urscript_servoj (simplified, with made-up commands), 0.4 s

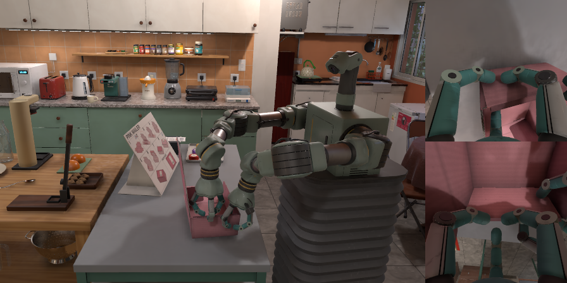R joints 91 -9 -97 58 -118 102 66, 534 114 80, 1 0 -100, -86 51 -1, 21, tips 0 -19 132, 15 9 131, -17 10 132. L joints 100 29 -118 123 -137 81 109, 453 116 35, 29 0 -96, 82 51 25, 25, tips 0 17 132, 12 -3 133, -28 -17 134. Torso joints 391. Base. Camera 719 1150 693, -18 -93 -31, -98 18 2
right: servoj([1.5902, -0.1602, -1.6853, 1.0131, -2.0561, 1.7831, 1.1517])
right: rq_move(217)
right: set_thumb([0.000, -0.019, 0.132])
right: set_index([0.015, 0.009, 0.131])
right: set_middle([-0.017, 0.010, 0.132])
left: servoj([1.7371, 0.5043, -2.0591, 2.1542, -2.3961, 1.4096, 1.8960])
left: rq_move(210)
left: set_thumb([0.000, 0.017, 0.132])
left: set_index([0.012, -0.003, 0.133])
left: set_middle([-0.028, -0.017, 0.134])
set_torso([0.391])
set_base([0.000, 0.000, 0.0000])

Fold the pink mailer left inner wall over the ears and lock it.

right: servoj([1.5524, -0.1665, -1.6972, 0.9886, -2.0618, 1.7585, 1.1414])
right: rq_move(179)
right: set_thumb([0.000, -0.031, 0.141])
right: set_index([0.034, 0.014, 0.142])
left: servoj([1.8702, 0.5297, -2.0008, 2.2196, -2.2566, 1.4616, 1.8491])
left: rq_move(214)
left: set_middle([-0.025, -0.014, 0.133])
set_base([0.000, 0.000, -0.0003])
